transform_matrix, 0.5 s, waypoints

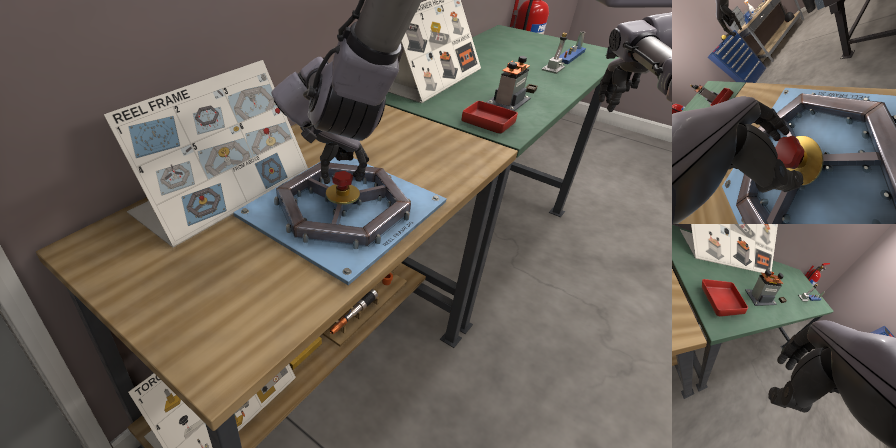R 564 -343 1047, 0 0 -100, 98 -22 0, 36, tips 15 21 124, 23 73 125, 5 73 126, -11 40 66, -27 38 59. L 404 321 944, -1 2 -100, -25 97 2, 57, tips 15 -11 125, 24 -83 126, 5 -83 126, -11 -40 66, -27 -38 59. Base. Camera -539 378 1546, 79 -4 -62, -4 -100 1
right matrix: 0.220 0.975 -0.003 0.564 0.975 -0.220 -0.003 -0.343 -0.004 -0.002 -1.000 1.047; gripper: 0.036; thumb: 0.015 0.021 0.124; index: 0.023 0.073 0.125; middle: 0.005 0.073 0.126; ring: -0.011 0.040 0.066; little: -0.027 0.038 0.059
left matrix: -0.969 -0.245 -0.008 0.404 -0.245 0.969 0.015 0.321 0.004 0.017 -1.000 0.944; gripper: 0.057; thumb: 0.015 -0.011 0.125; index: 0.024 -0.083 0.126; middle: 0.005 -0.083 0.126; ring: -0.011 -0.040 0.066; little: -0.027 -0.038 0.059
base: 0.000 0.000 0.000

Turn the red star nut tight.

right matrix: 0.212 0.977 -0.003 0.564 0.977 -0.212 -0.005 -0.343 -0.006 -0.002 -1.000 1.047; index: 0.022 0.072 0.125; middle: 0.005 0.072 0.126
left matrix: -0.273 -0.962 -0.006 0.403 -0.962 0.273 0.001 0.320 0.000 0.006 -1.000 0.943; ring: -0.012 -0.040 0.065
